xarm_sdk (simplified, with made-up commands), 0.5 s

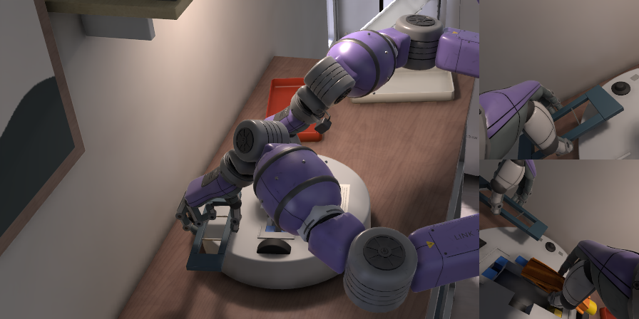R 604 41 132, 0 -6 -100, 99 14 -1, 18, tips 15 24 124, 15 69 126, 6 45 63, -10 43 56. L 664 232 138, 0 0 -100, -98 -20 0, 54, tips 15 -12 125, 24 -81 125, 6 -81 125, -11 -43 56. Base. Camera 152 1186 1064, 34 -73 -59, -93 -35 -11
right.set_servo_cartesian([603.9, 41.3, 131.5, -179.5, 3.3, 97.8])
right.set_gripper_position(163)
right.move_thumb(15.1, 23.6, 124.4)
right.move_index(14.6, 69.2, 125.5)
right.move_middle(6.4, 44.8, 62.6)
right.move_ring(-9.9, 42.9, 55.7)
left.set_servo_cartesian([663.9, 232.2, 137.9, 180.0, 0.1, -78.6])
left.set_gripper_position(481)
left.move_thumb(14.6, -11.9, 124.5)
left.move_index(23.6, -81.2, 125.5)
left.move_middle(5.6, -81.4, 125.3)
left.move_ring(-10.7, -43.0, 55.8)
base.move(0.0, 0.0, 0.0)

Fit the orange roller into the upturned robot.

right.set_servo_cartesian([608.8, 73.5, 114.9, -180.2, -0.1, 101.1])
right.set_gripper_position(31)
right.move_thumb(16.1, 38.3, 121.3)
right.move_index(17.2, 54.5, 122.3)
right.move_middle(6.4, 44.8, 62.5)
right.move_ring(-9.9, 42.1, 56.4)
left.set_servo_cartesian([663.8, 232.0, 138.1, 180.0, 0.0, -78.6])
left.set_gripper_position(352)
left.move_thumb(18.1, -51.0, 114.3)
left.move_index(21.8, -60.6, 121.4)
left.move_middle(5.1, -62.1, 120.2)
base.move(-0.1, 0.2, 0.0)
